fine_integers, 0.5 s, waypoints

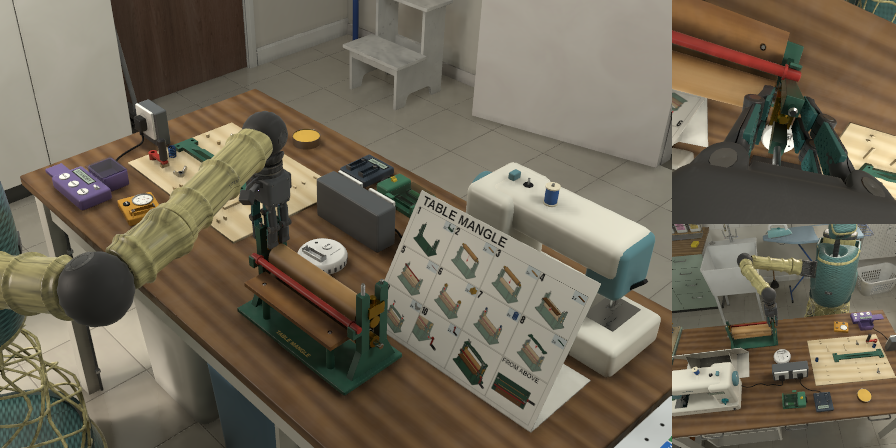R 710 -300 183, 0 1 -100, -39 92 1, 35. Base. Camera 371 -1718 1204, 26 78 -57, 94 -33 -1
70982,-30011,18295,6276,-30781,-82,3523,0,0,0

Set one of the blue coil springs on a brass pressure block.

70989,-30029,20590,6281,-30773,-83,3467,-1,0,0
